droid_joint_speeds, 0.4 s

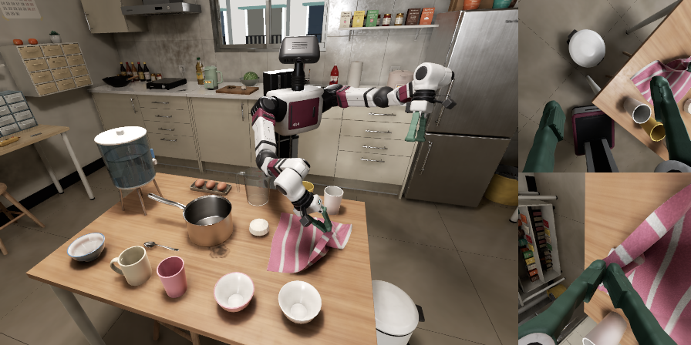R joints 50 32 62 59 -89 -121, 629 -282 116, 36 51 -78, -67 -44 -59, 0. L joints 92 22 32 -147 109 -152, 617 96 341, 23 -24 -94, 22 -93 29, 100. Torso joints 667. Camera 1087 -750 687, -77 39 -50, 47 88 -3

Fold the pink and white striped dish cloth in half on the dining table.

[-0.22, 0.36, 0.06, 0.56, -0.28, -0.18, 1.00, 0.00, 0.00, 0.00, 0.00, 0.00, 0.00, 0.00, 0.000]
